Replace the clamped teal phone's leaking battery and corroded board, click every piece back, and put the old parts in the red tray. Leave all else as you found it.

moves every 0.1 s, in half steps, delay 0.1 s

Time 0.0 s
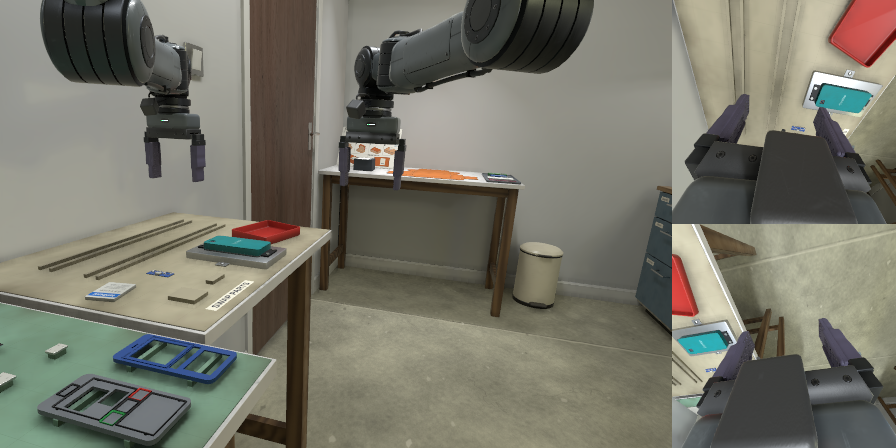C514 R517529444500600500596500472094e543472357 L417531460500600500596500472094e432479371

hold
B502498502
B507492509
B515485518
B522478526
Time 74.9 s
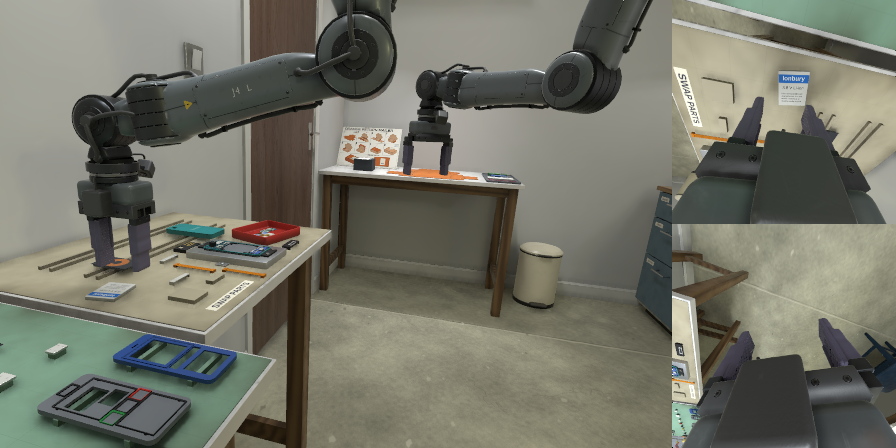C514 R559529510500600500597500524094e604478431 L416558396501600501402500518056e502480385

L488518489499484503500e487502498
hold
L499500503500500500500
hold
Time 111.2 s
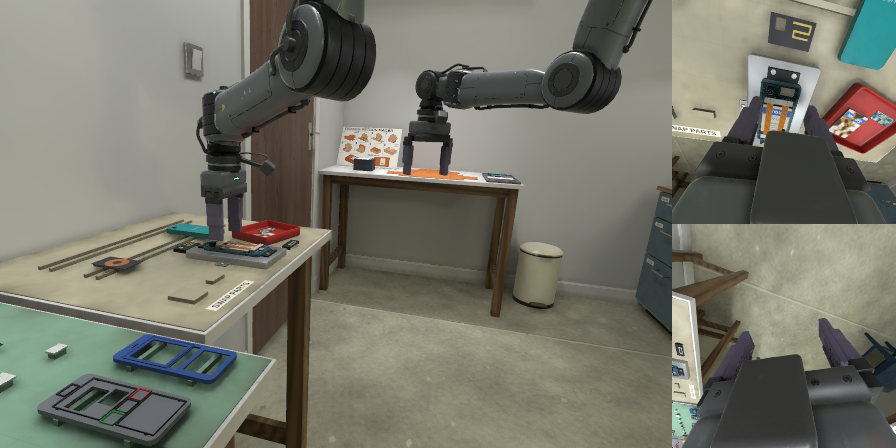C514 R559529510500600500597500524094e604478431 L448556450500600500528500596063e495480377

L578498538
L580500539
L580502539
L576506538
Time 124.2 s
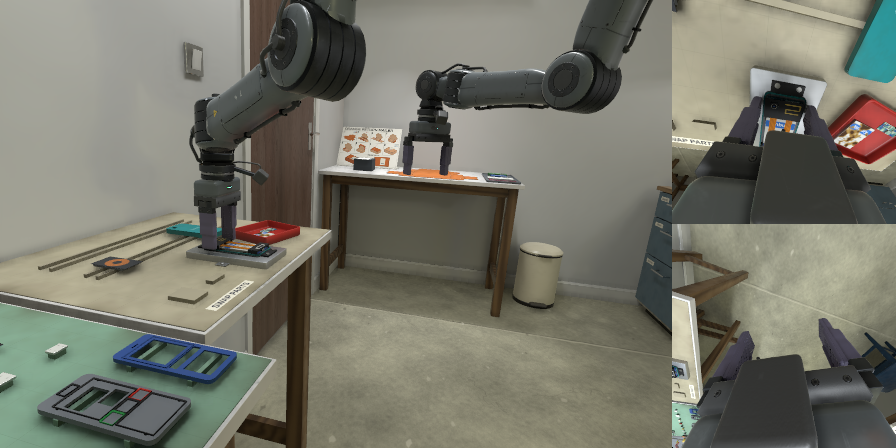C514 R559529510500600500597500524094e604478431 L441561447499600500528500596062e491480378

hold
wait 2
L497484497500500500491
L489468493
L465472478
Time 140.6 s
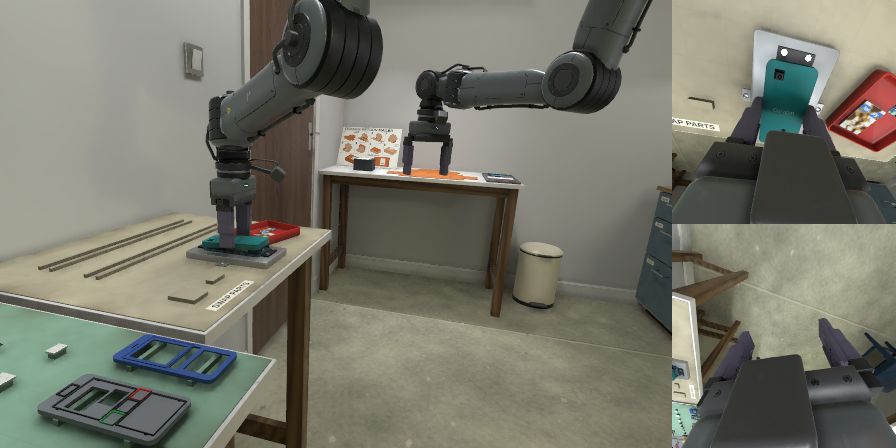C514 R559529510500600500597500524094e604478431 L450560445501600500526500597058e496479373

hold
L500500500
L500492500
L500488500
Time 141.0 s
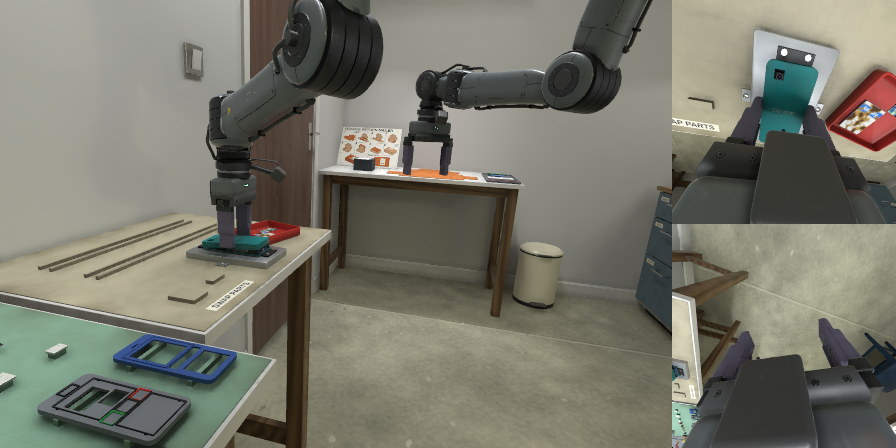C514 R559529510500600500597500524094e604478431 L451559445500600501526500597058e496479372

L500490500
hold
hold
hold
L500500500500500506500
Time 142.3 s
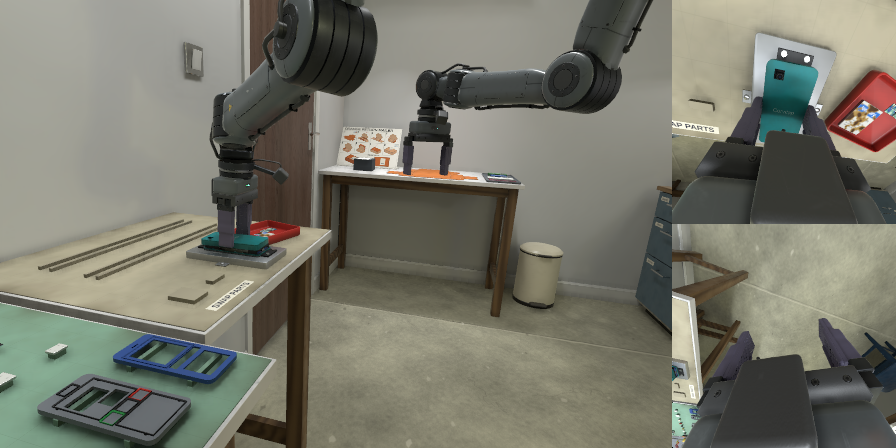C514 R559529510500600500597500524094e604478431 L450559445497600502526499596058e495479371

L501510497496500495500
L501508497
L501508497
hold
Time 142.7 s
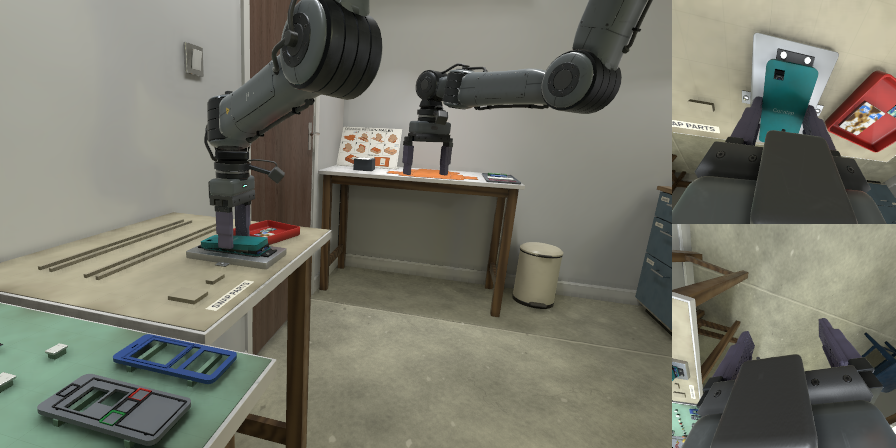C514 R559529510500600500597500524094e604478431 L450560445501600500527500596058e495479373

hold
L502498499
L500492500
L500488500
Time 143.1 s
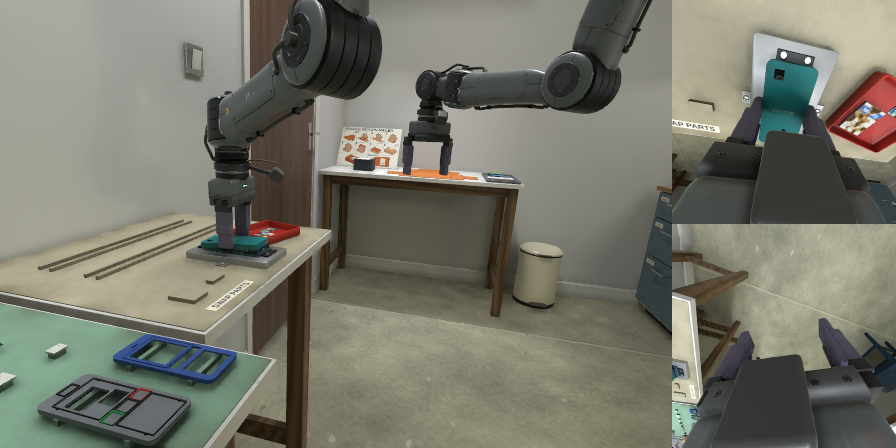C514 R559529510500600500597500524094e604478431 L450560445500600500527500596058e496479373

L500488500
hold
hold
hold
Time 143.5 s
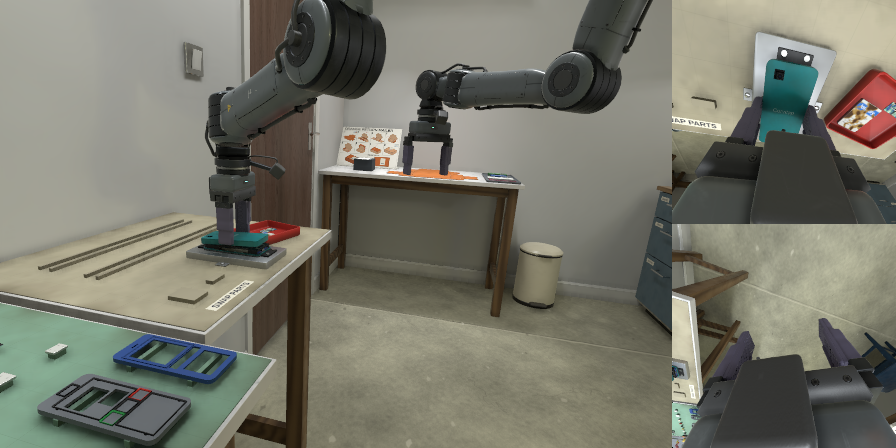C514 R559529510500600500597500524094e604478431 L450558445500600500526500596058e497479372

hold
L500500500502500506500
L503504501504500511500
L502506499
L500506500
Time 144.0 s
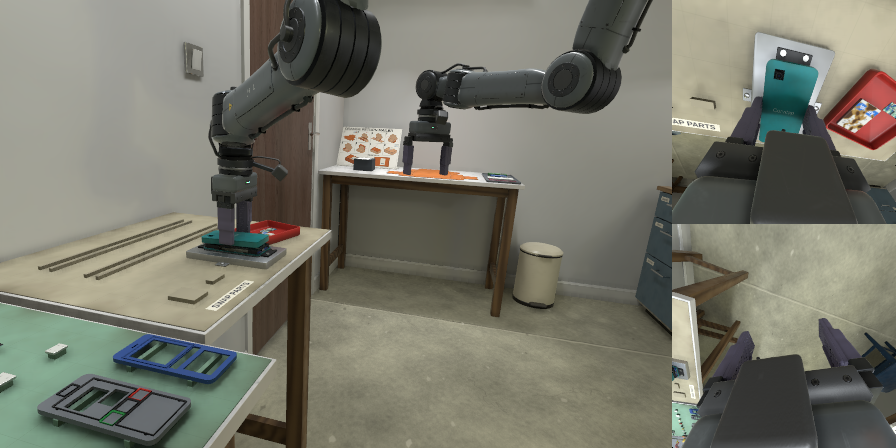C514 R559529509500600500597500524094e604478431 L450559445495600502526500596058e493478368

L498504501
L496504501
L496504499498500494500
L498508501497500490500
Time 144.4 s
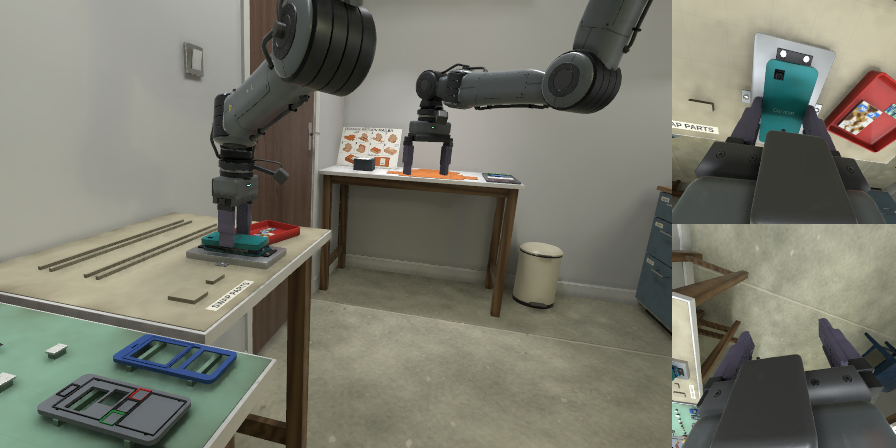C514 R559529510500600500597500524094e604478431 L450559445496600501526500596058e494479370

L500508500
hold
L502506499
hold
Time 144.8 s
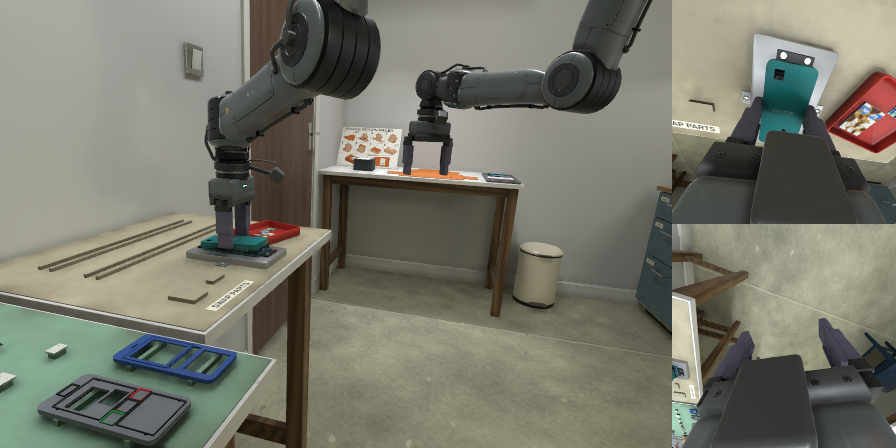C514 R559529510500600500597500524094e604478431 L450560445500600500527500596058e495479373

L502508499
hold
hold
L500498500
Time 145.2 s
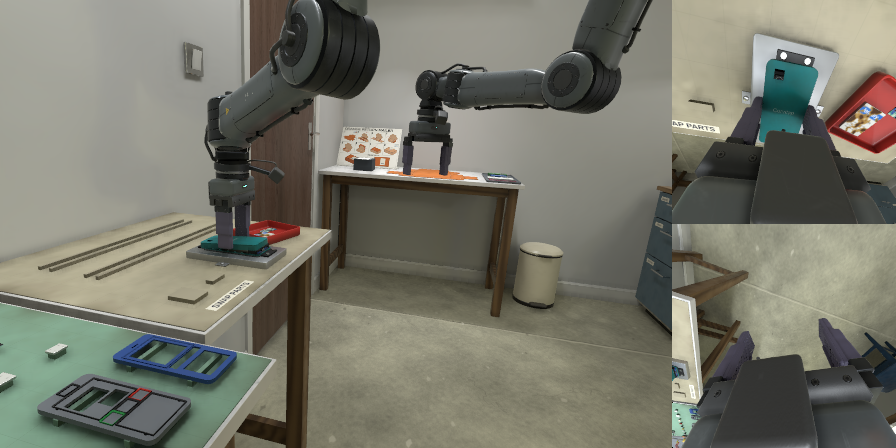C514 R559529510500600500597500524094e604478431 L450560445500600499527501596058e495479373

L500492500
L500488500
L500488500
hold
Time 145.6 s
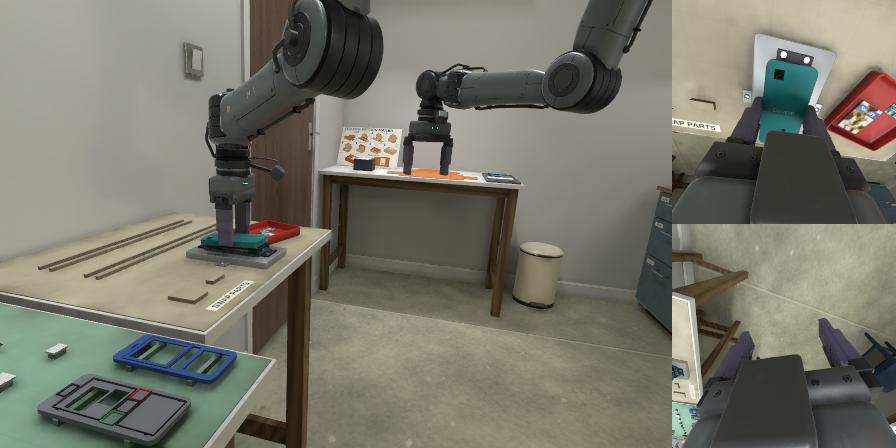C514 R559529510500600500597500524094e604478431 L450558445499600500526500597058e496479372

hold
hold
hold
L500500500502500506500
L501502497503500510500
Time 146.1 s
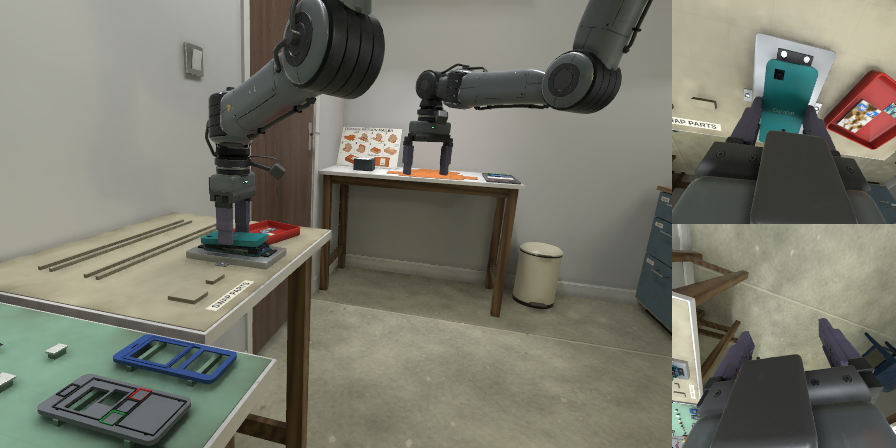C514 R559529510500600500597500524094e604478431 L450558445498600501526500597058e495479371

L501506496
L500508500501500502500
L499506503
L494502502
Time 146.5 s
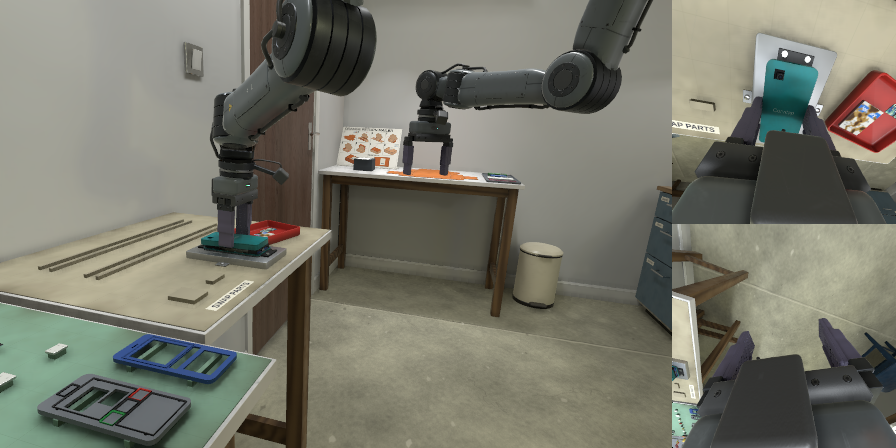C514 R559529510500600500597500524094e604478431 L450559445495600502526500597058e493478368

L496504499498500494500
L497508499496500489500
L499510498
L501512497
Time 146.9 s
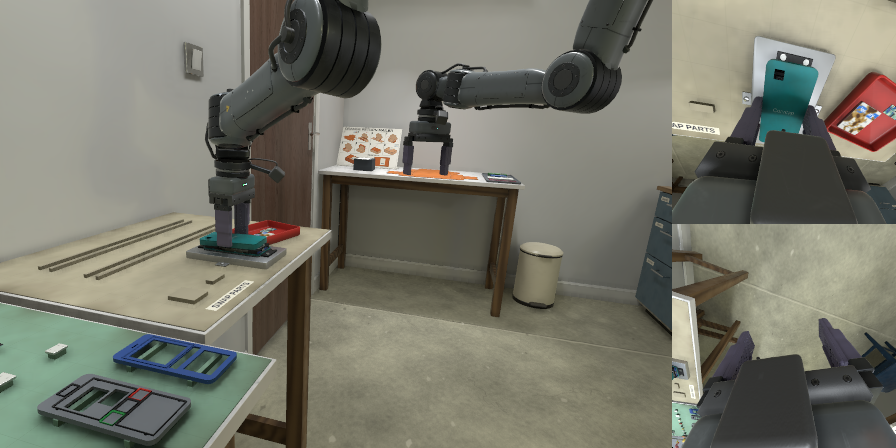C514 R559529510500600500597500524094e604478431 L449560445499600502527499596058e495479372

L501510497
L503508497e487500494
L503508497e489498491
hold
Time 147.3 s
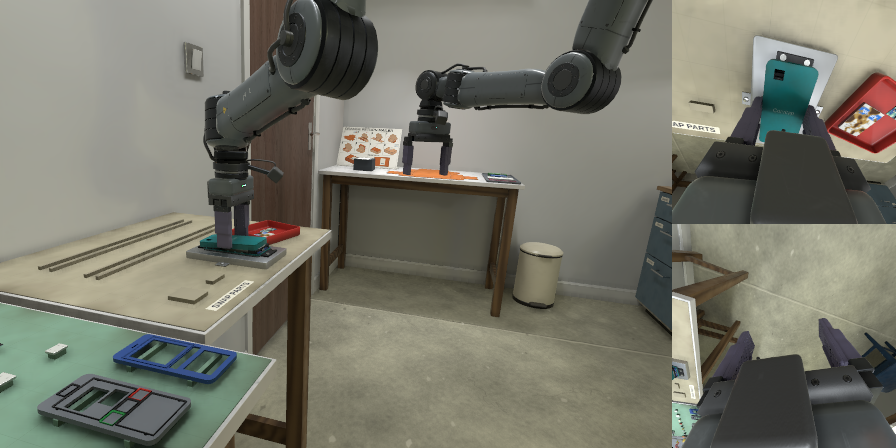C514 R559529510500600500597500524094e604478431 L449560445500600500527500596058e494479373

hold
hold
L502500499
L500492500
L500488500
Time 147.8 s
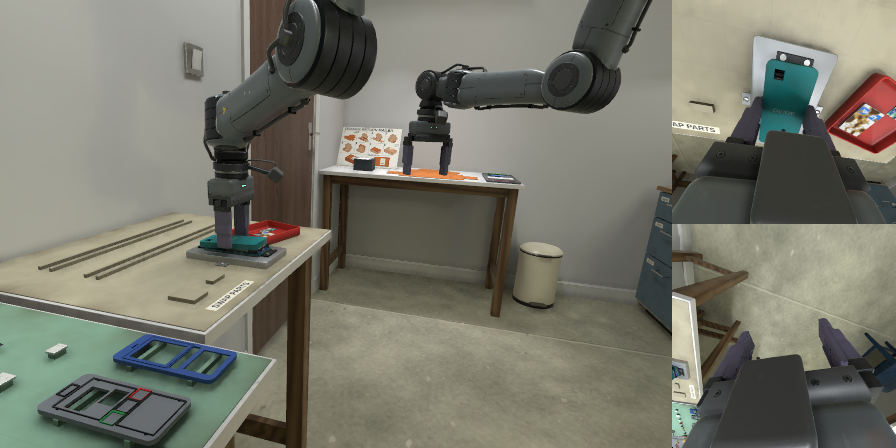C514 R559529510500600500597500524094e604478431 L449560445500600500527500596058e494479372

L500490500
L502494499
hold
hold
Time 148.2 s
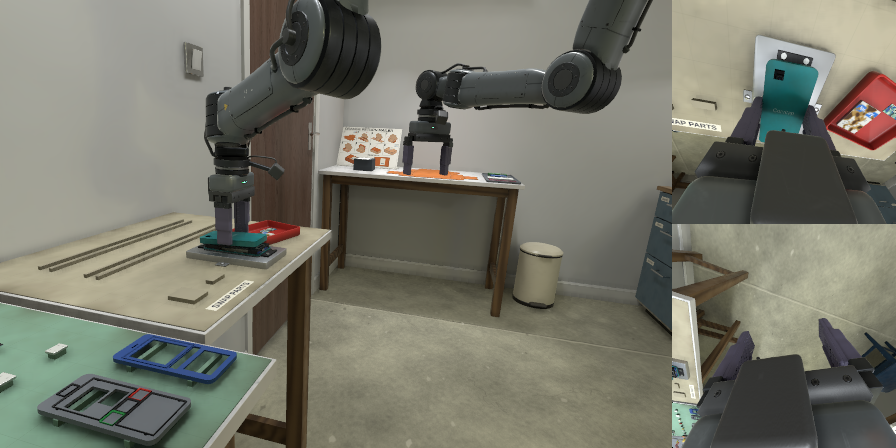C514 R559529510500600500597500524094e604478431 L450558445500600500526500596058e495479372

hold
L502500499502502506500
L506500500504504511500
L508500498504504511500
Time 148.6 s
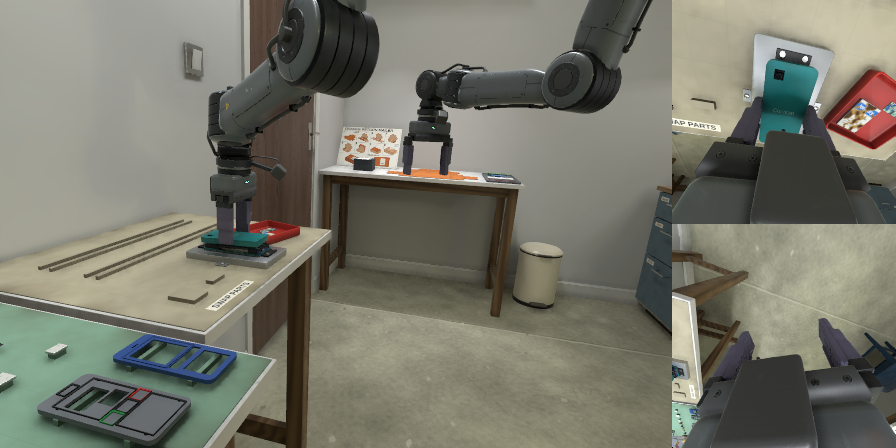C514 R559529510500600500597500524094e604478431 L450558445495600501528500596058e493478368

L510500497503502510500
L508500498502500508500
hold
L500502500
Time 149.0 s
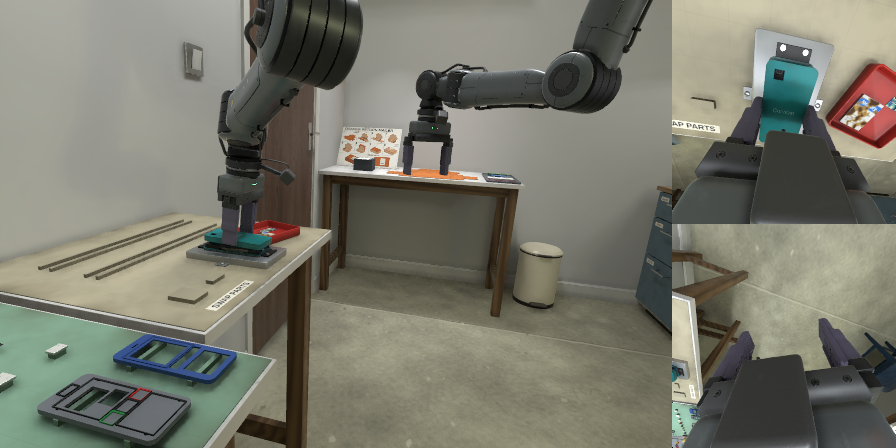C514 R559529509500600500597500524094e604478431 L452558444490599503529500596058e489477363

hold
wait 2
L500502500
L500506500
L496506501
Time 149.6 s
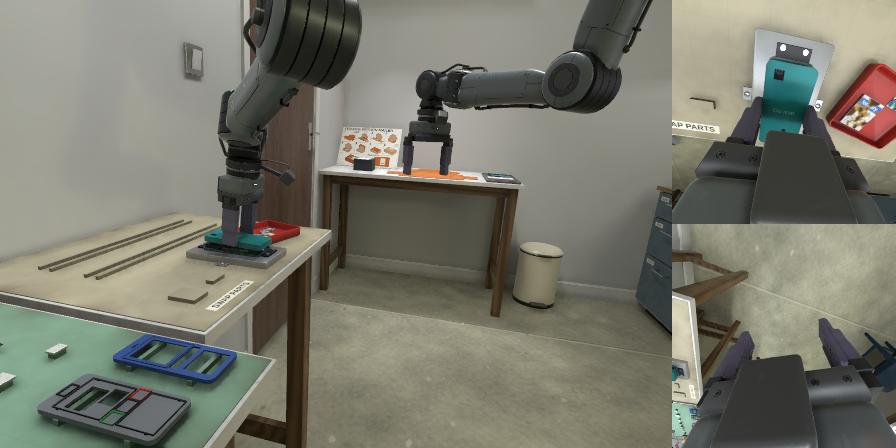C514 R559529510500600500597500524094e604478431 L452559444490599503529500596058e489477363

L494502502
L496502501499500496500
L498504501497500490500
L500504500498500492500
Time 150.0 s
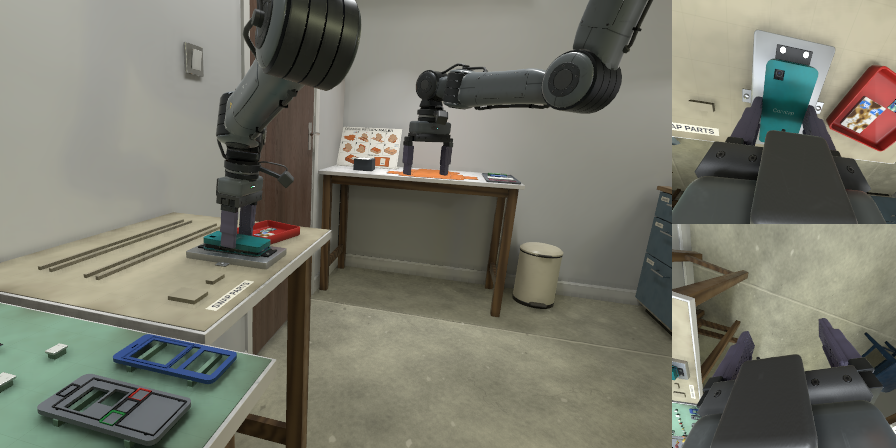C514 R559529509500600500597500524094e604478431 L451560445492600502529500596058e491478367

L499504498
L500504500
L500504500
L500502500
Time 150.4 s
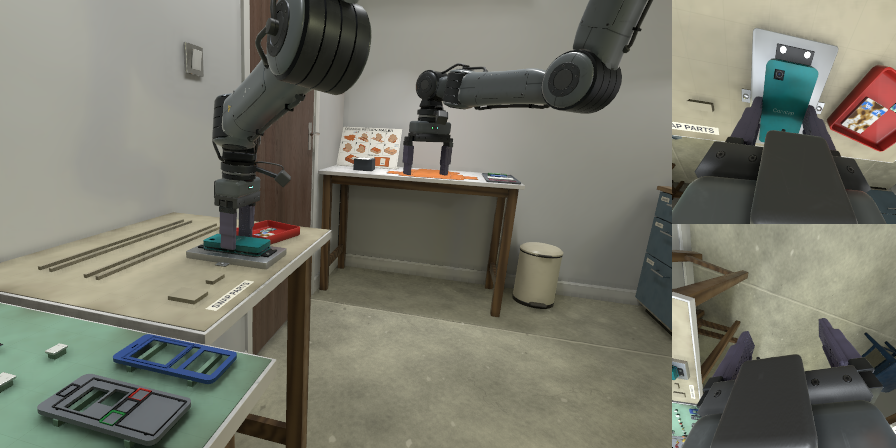C514 R559529510500600500597500524094e604478431 L451561445495600502528500596058e492478367

hold
hold
L500506500
L500512500
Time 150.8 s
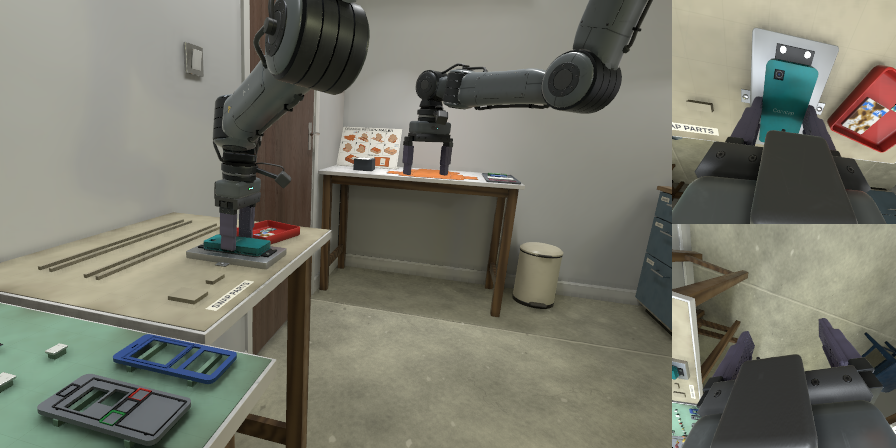C514 R559529510500600500597500524094e604478431 L451561445495600502529500596058e491478367

L502514499
L502518499
L501520497
hold
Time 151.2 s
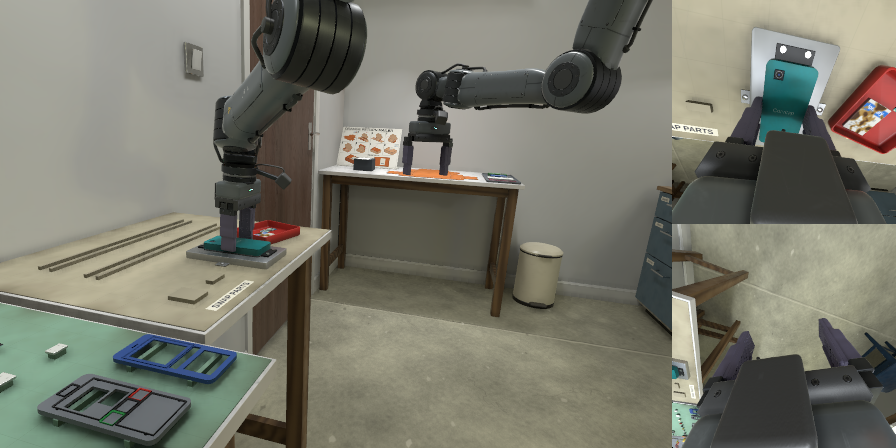C514 R559529510500600500597500524094e604477431 L451561444495600501529501596058e491478368

hold
L500508500
L500500500
hold
L500502500502500499512
hold
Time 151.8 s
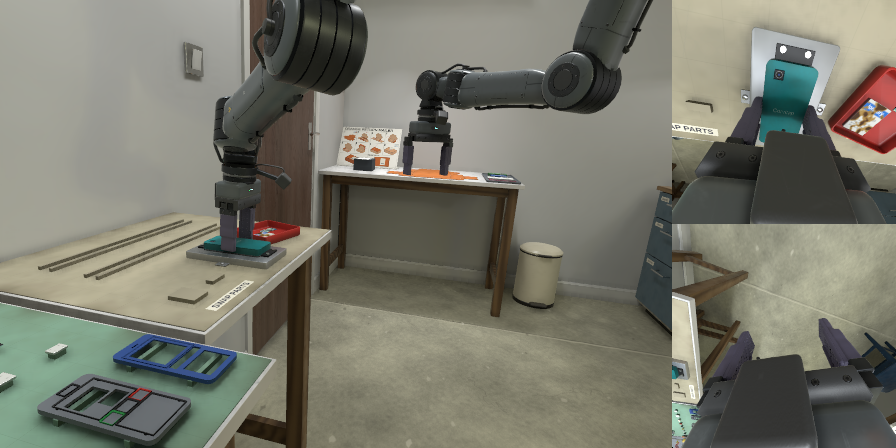C514 R559529510500600500597500524094e604478431 L451561444495600501529501596058e491478368

hold
hold
hold
hold
hold
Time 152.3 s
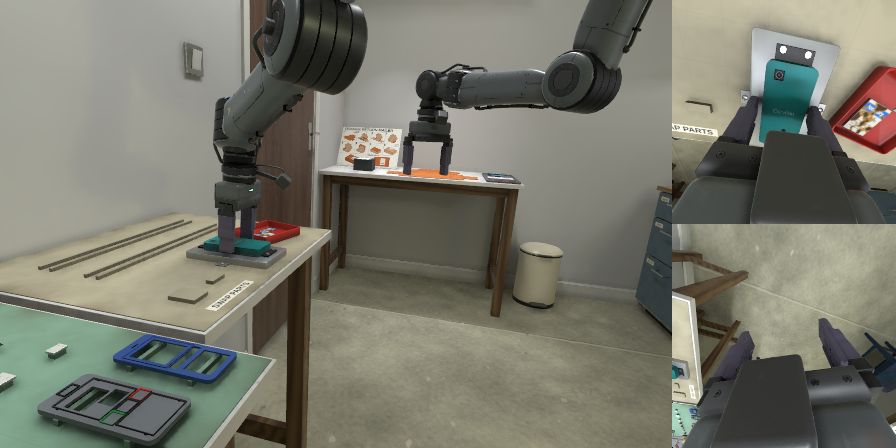C514 R559529510500600500597500524094e604478431 L451562444495600501529500596070e491478367

hold
L503484501498500494500
L503466501497500490524
L503446501498500492500
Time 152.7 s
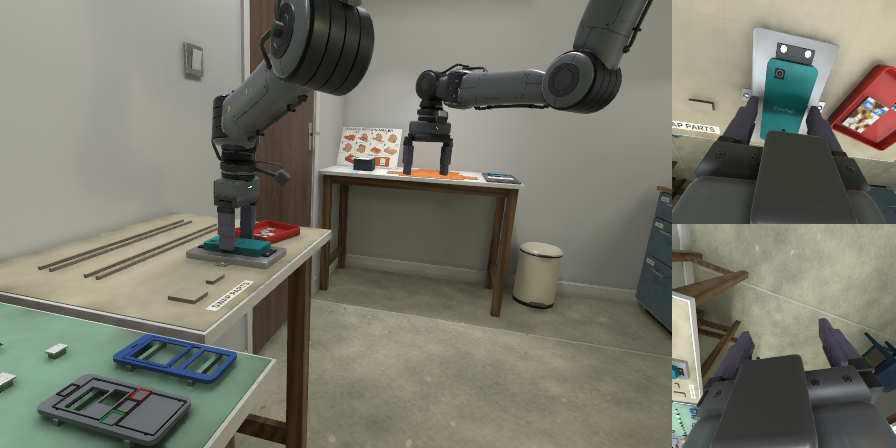C514 R559529510500600500597500524094e604478431 L452558445499600501529500596070e495479370

L502430499
L501426497
L504430499
L510448497
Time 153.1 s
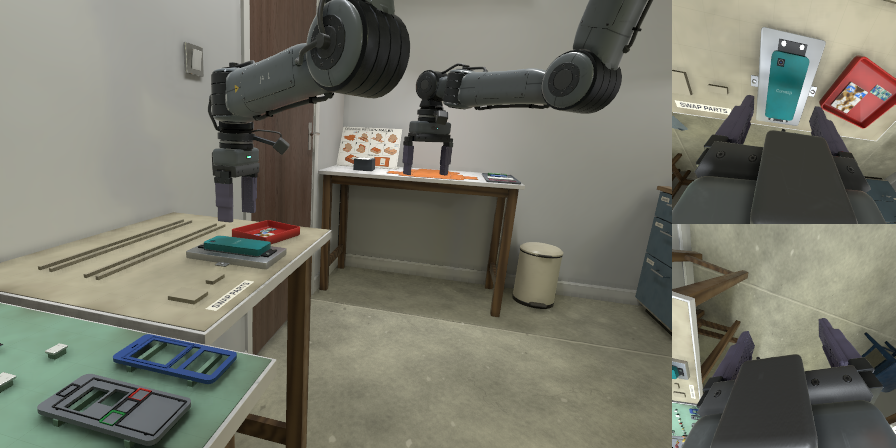C514 R559529510500600500597500524094e604478431 L452542444500600500529500596094e506479374

L511470496
L507488496
hold
hold
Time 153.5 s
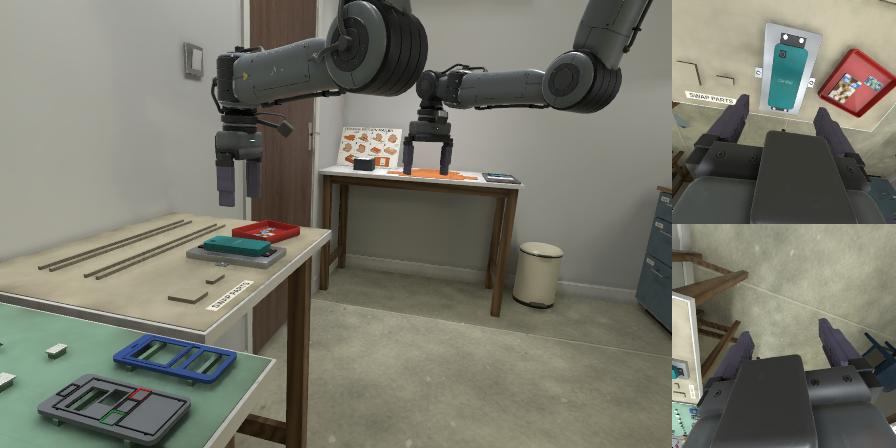C514 R559529510500600500597500524094e604478431 L454538444500600500529500596094e509478375

hold
hold
hold
hold
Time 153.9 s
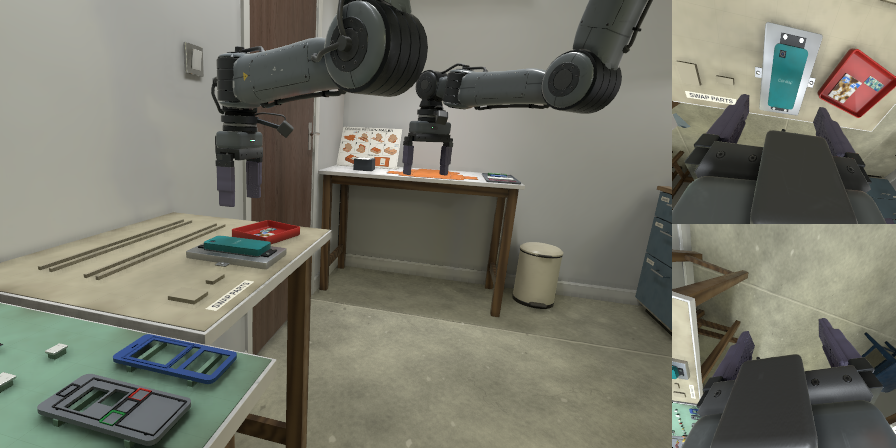C514 R559529510500600500597500524094e604478431 L454538444500600500529500596094e509478375

hold
hold
hold
hold
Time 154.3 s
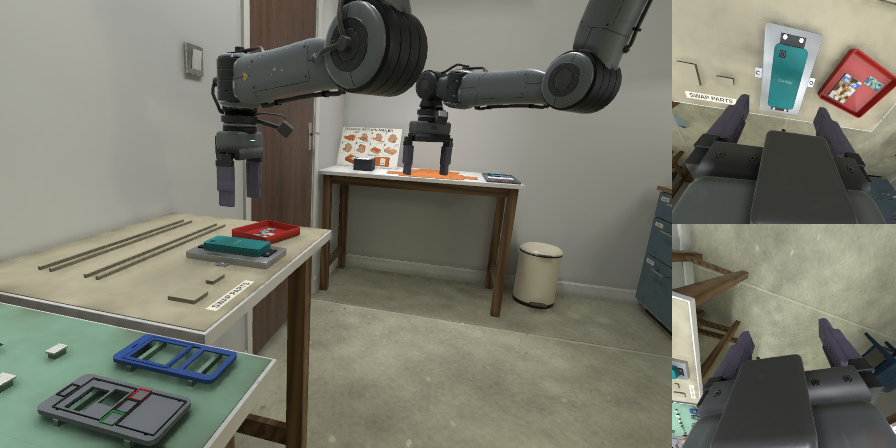C514 R559529510500600500597500524094e604478431 L454538444500600500529500596094e509478375

done
